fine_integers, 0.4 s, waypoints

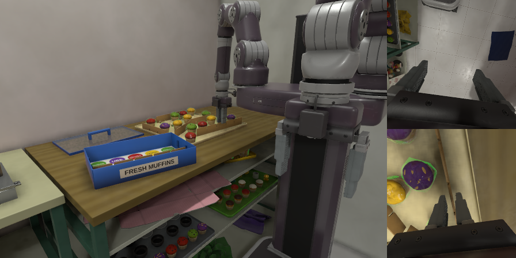R -105 -441 53, 1 1 -100, 11 99 1, 20. L 465 175 173, 0 0 -100, 0 100 0, 94. Base. Camera 849 275 358, -69 -66 -28, -69 72 -2
-10522,-44106,5349,1671,31286,140,2003,46536,17451,17292,-2,-31402,-23,9400,0,0,0

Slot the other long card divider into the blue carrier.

-10454,-44046,3169,1660,31311,85,2003,46542,17477,17279,-1,-31403,-15,9400,2,12,5
